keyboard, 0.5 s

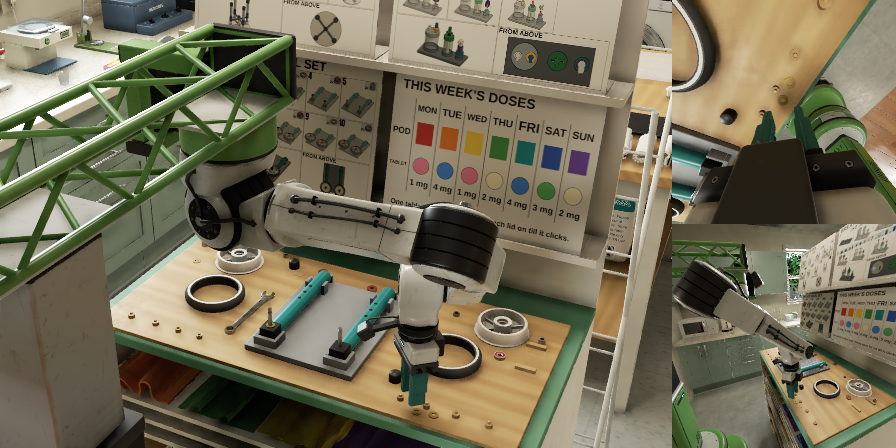R 143 1002 1254, 0 100 0, 25 0 -97, 30. Base. Camera 1059, 0 47 88, 100 -1 0

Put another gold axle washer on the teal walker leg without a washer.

> d1 f16 w1 e1
